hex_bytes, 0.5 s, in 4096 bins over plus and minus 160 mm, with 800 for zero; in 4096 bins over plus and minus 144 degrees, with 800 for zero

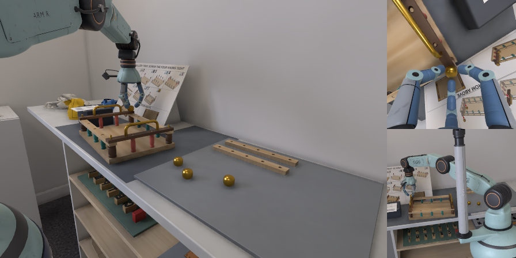R -261 183 919, 0 100 1, 35 -1 94, 30, tips 0 -23 147, 20 12 147, -20 12 147. Base. Camera 284, 1 30 96, 100 -3 0

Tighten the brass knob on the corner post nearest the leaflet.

7FD7FF806804802494C9E800800800800800800800800800800800800
